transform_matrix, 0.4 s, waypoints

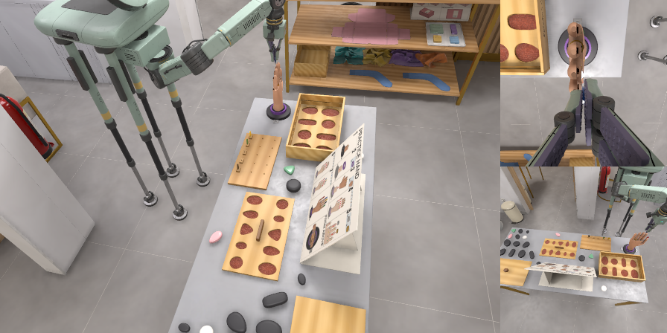R 700 182 280, -2 0 -100, -98 -21 2, 1. Base. Camera 1274 -1027 1125, -36 55 -75, 89 44 -10
matrix: 0.214 -0.977 -0.022 0.700 -0.977 -0.214 -0.004 0.182 -0.001 0.022 -1.000 0.280; gripper: 0.001
base: 0.000 0.000 0.000

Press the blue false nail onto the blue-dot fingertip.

matrix: 0.215 -0.976 -0.022 0.707 -0.977 -0.215 -0.004 0.184 -0.001 0.023 -1.000 0.277; gripper: 0.000
